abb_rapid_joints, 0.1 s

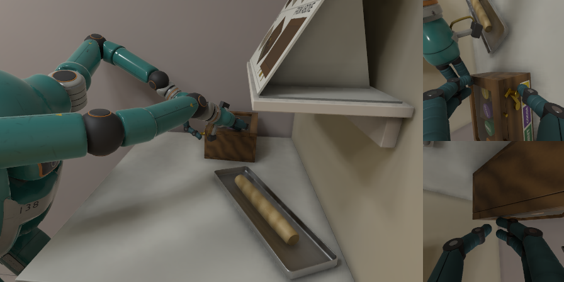R joints 121 -9 -70 36 53 -31 -55, 601 400 953, 55 71 -45, -79 62 0, 6, tips 0 -12 145, 12 12 147, -12 11 147. L joints 104 132 -94 132 79 -17 23, 476 408 939, 77 -21 -60, -58 13 -80, 80, tips 0 50 145, 12 -47 147, -12 -47 147. Torso joints 379. Base. Camera 648 -545 1269, -15 92 -37, 99 16 2
T_ROB_R: MoveAbsJ [120.6,-8.5,-69.7,35.8,52.5,-31.0,-55.2], vmax, fine, tool0;
T_ROB_R: g_MoveTo 6.4;
T_ROB_R: Set_thumb [0.0,-11.6,145.4];
T_ROB_R: Set_index [11.5,12.4,146.8];
T_ROB_R: Set_middle [-11.5,11.4,146.8];
T_ROB_L: MoveAbsJ [103.6,131.5,-94.0,132.4,79.5,-16.7,23.3], vmax, fine, tool0;
T_ROB_L: g_MoveTo 79.6;
T_ROB_L: Set_thumb [0.0,50.1,145.3];
T_ROB_L: Set_index [11.5,-46.6,147.0];
T_ROB_L: Set_middle [-11.5,-46.6,146.9];
Set_torso [378.7];
Set_base [0.0,0.0,0.0];

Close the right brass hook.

T_ROB_R: MoveAbsJ [120.3,-9.6,-69.9,34.0,53.8,-31.2,-57.0], vmax, fine, tool0;
T_ROB_R: g_MoveTo 9.2;
T_ROB_R: Set_thumb [0.0,-11.8,145.5];
T_ROB_R: Set_index [11.5,17.6,149.1];
T_ROB_R: Set_middle [-11.5,11.2,146.1];
T_ROB_L: MoveAbsJ [103.3,132.5,-91.3,131.2,87.7,-18.1,15.8], vmax, fine, tool0;
T_ROB_L: g_MoveTo 77.1;
T_ROB_L: Set_thumb [0.0,47.7,145.5];
T_ROB_L: Set_index [11.5,-46.4,146.9];
T_ROB_L: Set_middle [-11.5,-46.4,146.8];
Set_base [-0.1,0.1,0.0];
